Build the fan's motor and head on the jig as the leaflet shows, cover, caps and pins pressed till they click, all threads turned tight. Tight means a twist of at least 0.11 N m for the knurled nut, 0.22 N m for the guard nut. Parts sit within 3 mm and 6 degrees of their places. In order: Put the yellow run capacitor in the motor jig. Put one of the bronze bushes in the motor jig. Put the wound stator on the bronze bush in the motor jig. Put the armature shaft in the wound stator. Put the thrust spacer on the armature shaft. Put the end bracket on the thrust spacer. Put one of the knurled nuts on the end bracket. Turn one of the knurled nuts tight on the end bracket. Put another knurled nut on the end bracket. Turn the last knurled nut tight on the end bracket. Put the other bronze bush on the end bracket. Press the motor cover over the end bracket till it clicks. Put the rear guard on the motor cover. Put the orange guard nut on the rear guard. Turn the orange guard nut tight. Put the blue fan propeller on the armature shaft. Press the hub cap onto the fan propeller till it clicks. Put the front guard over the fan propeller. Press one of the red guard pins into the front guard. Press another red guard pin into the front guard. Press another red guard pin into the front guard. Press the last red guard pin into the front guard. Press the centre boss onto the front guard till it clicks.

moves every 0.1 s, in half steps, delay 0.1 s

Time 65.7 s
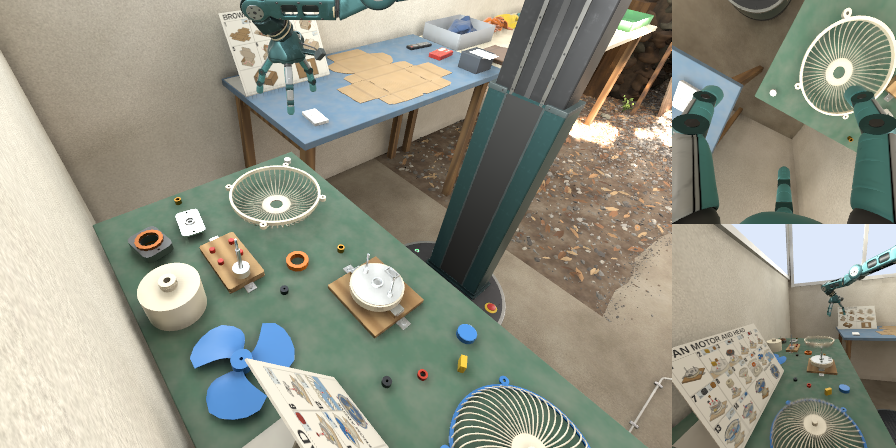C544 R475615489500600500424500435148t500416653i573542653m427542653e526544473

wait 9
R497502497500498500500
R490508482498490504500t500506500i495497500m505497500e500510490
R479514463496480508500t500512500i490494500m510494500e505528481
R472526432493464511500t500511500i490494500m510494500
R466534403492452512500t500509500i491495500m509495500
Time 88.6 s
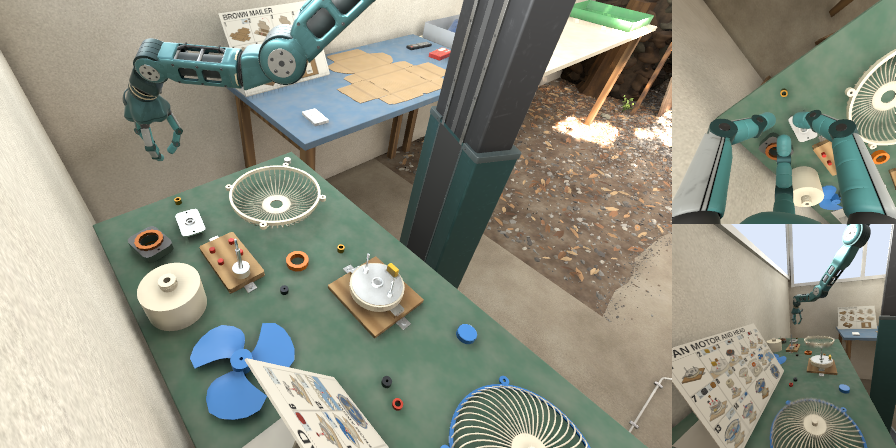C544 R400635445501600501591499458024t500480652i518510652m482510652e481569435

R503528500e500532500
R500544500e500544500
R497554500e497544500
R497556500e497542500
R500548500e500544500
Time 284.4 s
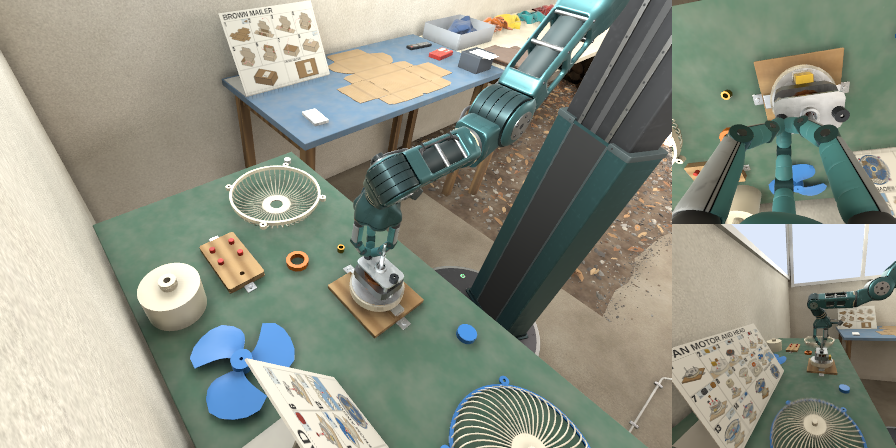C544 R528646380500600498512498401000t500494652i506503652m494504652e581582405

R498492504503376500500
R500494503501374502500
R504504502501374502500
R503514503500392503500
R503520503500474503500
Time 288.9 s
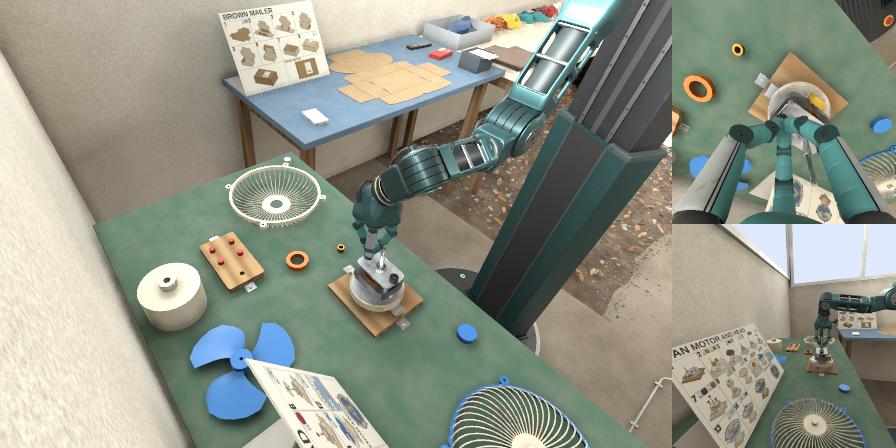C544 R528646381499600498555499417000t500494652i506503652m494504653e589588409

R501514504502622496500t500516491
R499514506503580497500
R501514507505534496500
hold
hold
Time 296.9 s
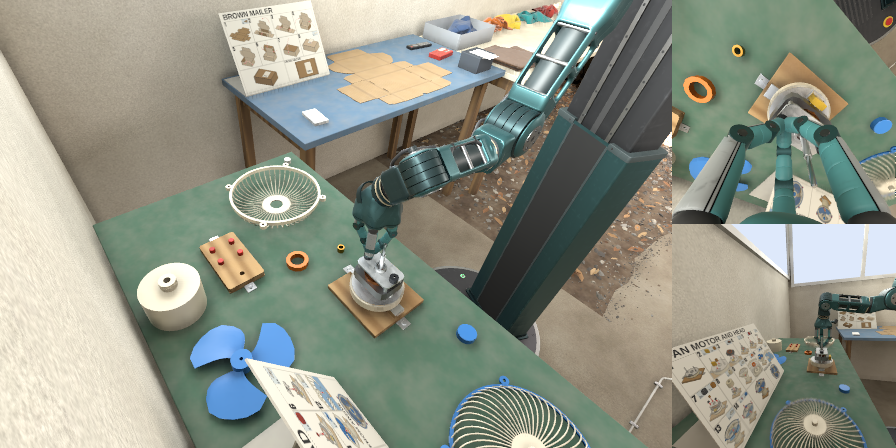C544 R528646381499600498555499417000t500495652i506504653m494504652e589588409

R498506504502614496500
R498498504503530497500
R498492504502438499500
R498490504501388502500
R503494503501378502500t500515492i481489487m518489488
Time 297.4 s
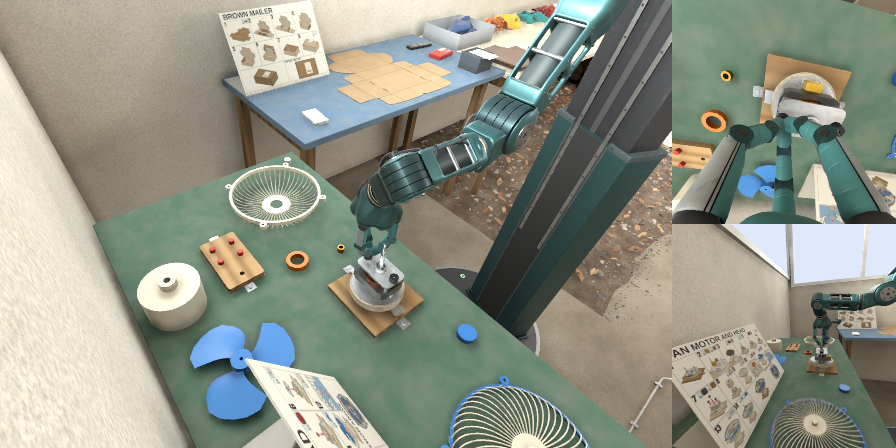C544 R528645381500600499562499422000t500494653i506503653m494503652e588588409

R504506502501374502500t500516491i480489486m519489487
R501516502501390502500t500517490i480488485m520489486
R501520504500474500500
R504520502499566498500
R504522502500616497500
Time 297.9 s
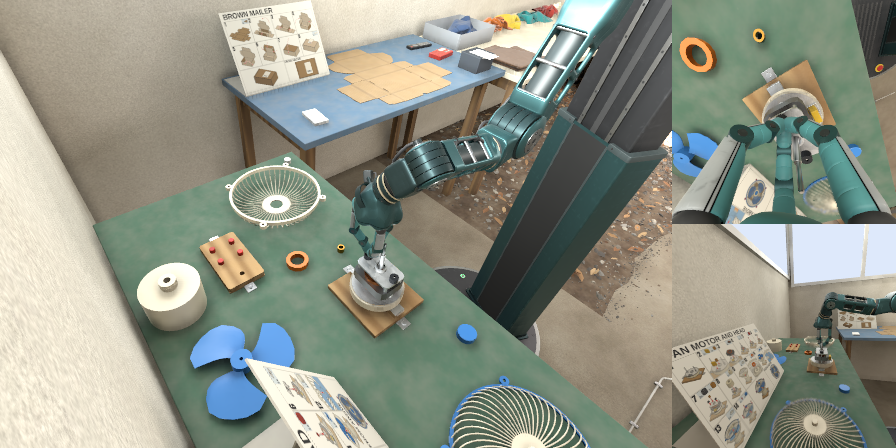C544 R528646381500600499585500448000t500494652i506504653m494504652e594593414

R504520502502628496500t500513493i484491489m516491490
R501514502502630496500t500509496i488493493m511494494
R500506503502614496500t500508496i489494493m510494494
R500498503503530497500t500507497i491495495m508495496
R498492501503440497500t500508496i489494493m509495494
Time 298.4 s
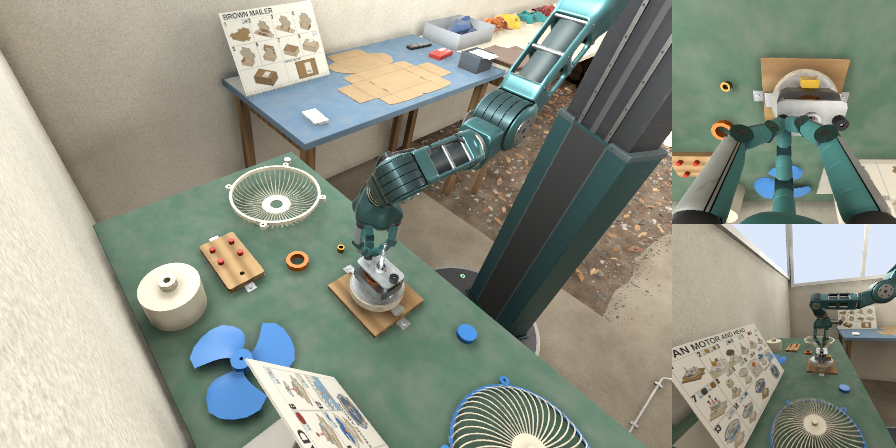C544 R528646381500600499517499401000t500494653i507504654m494504653e583583405

R498492501502388499500t500509496i488493493m511494494
R503496503500376500500t500509496i489494494m510494494
R505506503501374502500t500509495i488493493m511494493
R503514503500390503500t500510494i487493492m512493492
R503520503500472503500t500511494i486492491m513492492
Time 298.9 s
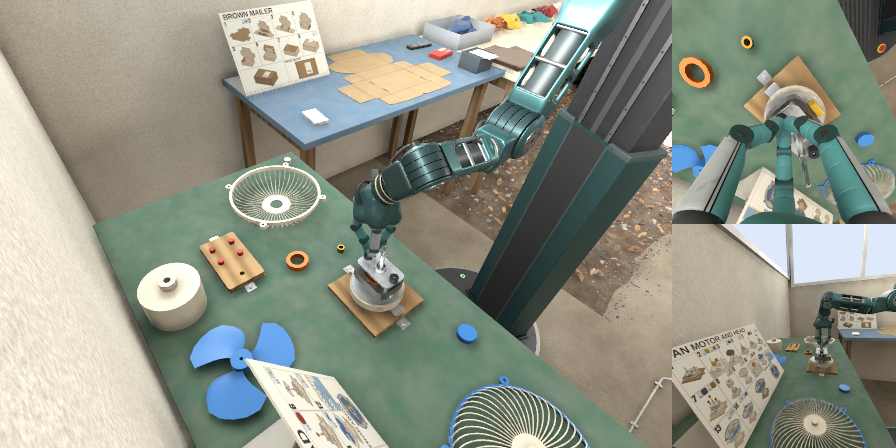C544 R528646381500600500593500464000t500494653i507504653m494504653e596594416

R504522502500564500500t500512494i485492490m514492491
R504522502500616497500t500512494i484491490m515491491
R504520502502630496500t500513493i483490489m516491490
R504518502502630496500t500514493i482489488m517490489
R503514503502622496500t500515492i481489487m518490488
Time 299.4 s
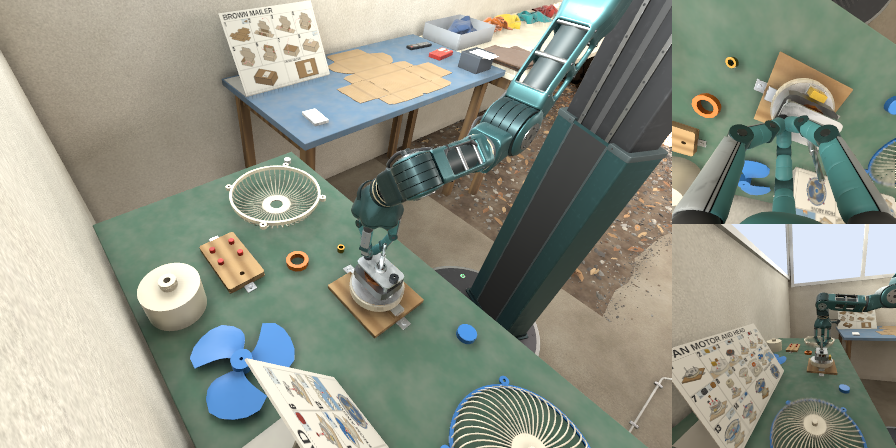C544 R528646381499600499535499406000t500494652i507504653m494504652e585585407

R504514505502580496500i480488486m519489487
Rt500516491i479488485m520489486
hold
R501514504503504497500
hold
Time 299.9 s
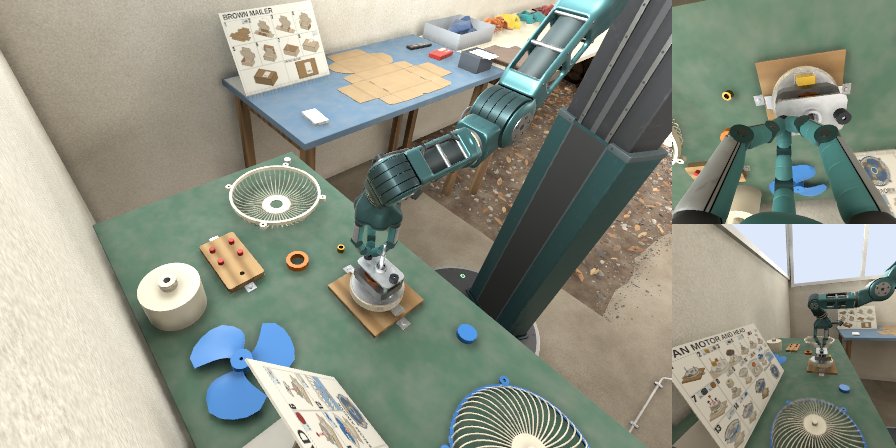C544 R528647381499600499501499400000t500495652i507504653m494504652e580580404

hold
R500504503500456497500
R498496501500410497500t500508494i486492490m512493491
R498496501500386500500t500495498i500500496m499501497
R498500501501384502500t500486500i510506499m489506500
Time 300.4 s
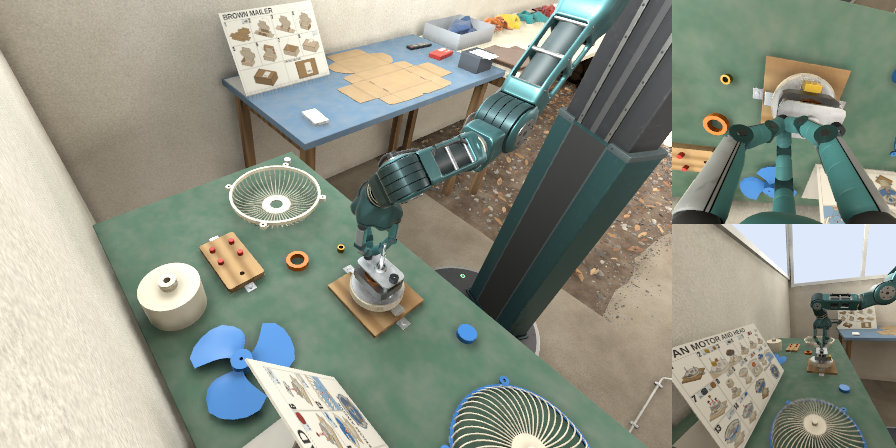C544 R528646381501600499550499413000t500493652i507504652m493504652e587587408

R503508503501384502500t500486501i511507500m489507501
R501514502500390503500
R500516503500430503500
R498512501t500499500
R499506498500496500500
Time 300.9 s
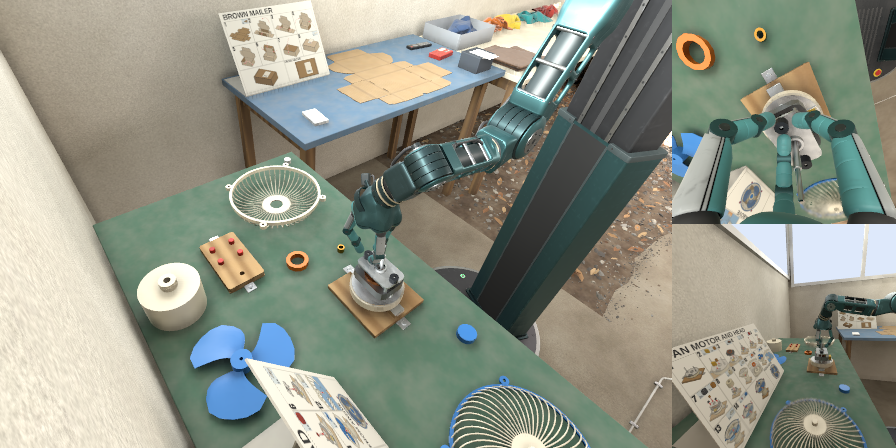C544 R528649381500600500595500469024t500479653i518510652m482510653e596594417

hold
hold
hold
R500502500
R499502498
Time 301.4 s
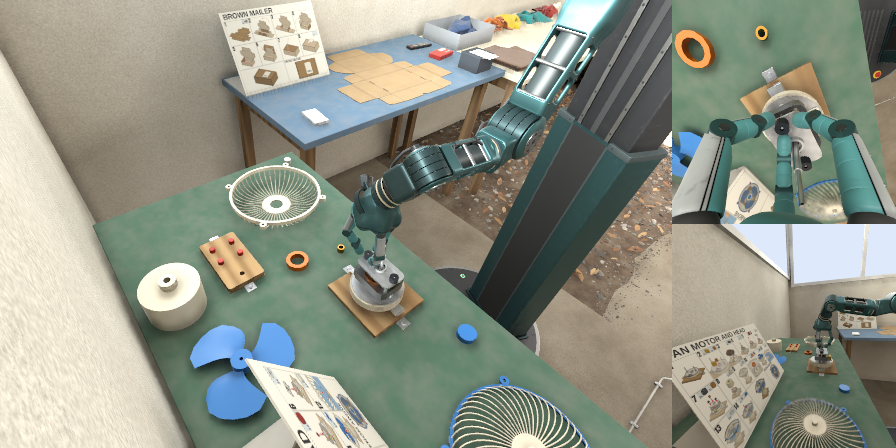C544 R528649381500600500595500469025t500479653i518510652m482510653e596594416

hold
hold
hold
Rt500503500i498499500m503498500
R500500500t500505500i496498500m505497500
Rt500505500
